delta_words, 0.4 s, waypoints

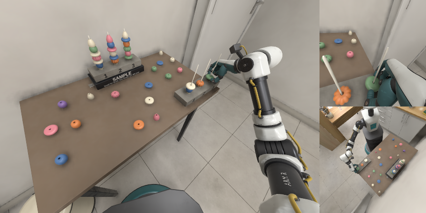R 272 359 475, -42 91 1, 4 0 100, 21, tips 16 22 107, 17 71 108, 6 44 66, -10 42 59, -21 41 53. Base. Head -14 37. Camera 409, 5 79 62, 100 -6 0

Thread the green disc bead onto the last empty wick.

R right 1 down 8 tipaway 0 close 15t500503499i501495499m500500500r500500500l500500500 B500500500
